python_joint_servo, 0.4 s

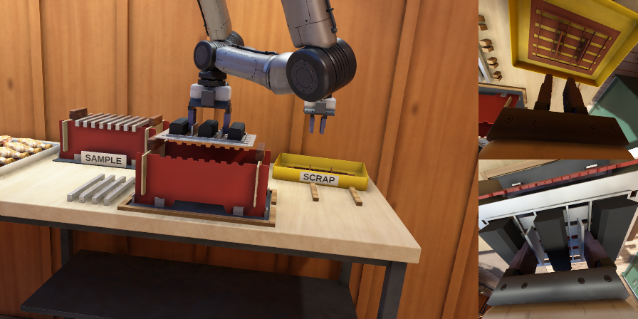R joints 25 8 -112 114 21 -97 49, 57 39 1040, -1 -1 -100, 92 -40 0, 76. L joints 21 26 -44 86 33 -85 102, 457 203 1009, 1 0 -100, 91 -41 0, 22. Torso joints 692. Base. Camera -192 -949 1219, 31 92 -25, 95 -30 7
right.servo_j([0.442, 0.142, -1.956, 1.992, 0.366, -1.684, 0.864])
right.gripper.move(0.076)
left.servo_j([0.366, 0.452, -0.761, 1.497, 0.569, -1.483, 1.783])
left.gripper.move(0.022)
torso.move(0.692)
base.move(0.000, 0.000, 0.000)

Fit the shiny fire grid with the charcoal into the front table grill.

right.servo_j([0.424, 0.145, -1.980, 1.880, 0.326, -1.576, 0.853])
right.gripper.move(0.064)
left.servo_j([0.366, 0.452, -0.761, 1.496, 0.569, -1.483, 1.782])
